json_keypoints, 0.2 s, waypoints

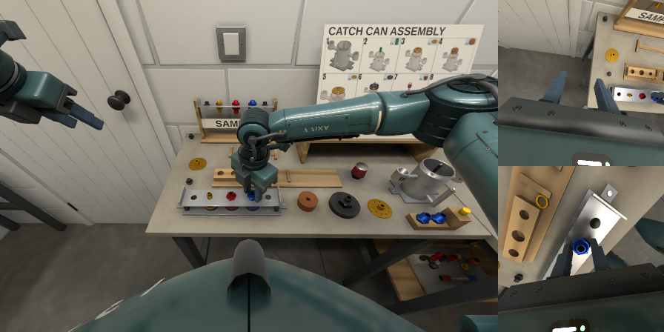R 406 -11 63, 0 0 -100, -71 -71 0, 32. L 442 347 262, 49 -4 -87, -10 -100 -1, 50. Base. Head 0 46. Camera 110 0 472, 70 0 -72, 0 -100 0
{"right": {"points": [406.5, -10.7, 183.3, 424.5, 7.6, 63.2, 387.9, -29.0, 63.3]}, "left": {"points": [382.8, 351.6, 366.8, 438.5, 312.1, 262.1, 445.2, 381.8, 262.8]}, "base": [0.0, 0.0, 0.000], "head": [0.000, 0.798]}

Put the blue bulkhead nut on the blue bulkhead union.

{"right": {"points": [406.3, -10.8, 182.5, 415.5, -6.7, 62.5, 396.5, -14.6, 62.6]}, "left": {"points": [382.8, 351.6, 366.9, 438.6, 312.2, 262.2, 445.3, 381.8, 262.9]}, "base": [-0.2, 0.0, 0.000], "head": [-0.002, 0.797]}
